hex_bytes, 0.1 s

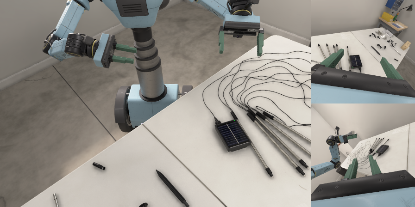R -144 484 699, 96 19 -19, -25 36 -90, 33. L 220 479 656, -17 41 -90, -98 -10 14, 110. Camera 767, -9 73 68, 99 12 0

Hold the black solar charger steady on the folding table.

80F83C8F479C806846B218407F18CC8807577B7000
